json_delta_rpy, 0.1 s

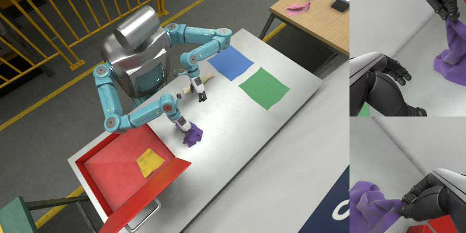R 582 -72 185, -9 -2 -100, 99 14 -9, 0, tips 16 44 124, 21 55 127, 4 45 125. L 482 111 203, 0 -1 -100, -100 3 0, 60, tips 15 -9 124, 21 -84 125, 4 -84 126. Base. Camera 800 -259 1039, -33 21 -92, 62 78 -4

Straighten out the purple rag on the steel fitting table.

{"right": {"position": {"x": -0.7, "y": 1.2, "z": 14.7}, "rotation": {"roll": 0.4, "pitch": -2.0, "yaw": -0.9}}}
